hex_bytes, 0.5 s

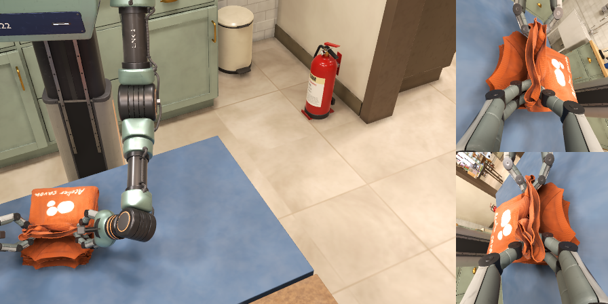R -505 1072 831, 64 59 50, 7 60 -80, 1, tips 0 -13 146, 12 6 147, -12 5 148. L -372 1072 841, -72 58 38, -7 -60 79, 3, tips 0 13 147, 12 -6 147, -12 -9 146. Base. Camera 1162, 0 68 73, 100 -1 0

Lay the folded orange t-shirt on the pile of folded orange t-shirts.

7FC80880481480E802FFF8008008008008008008008008007F78008027F18037FBFFF800800800800800800800800800800800800
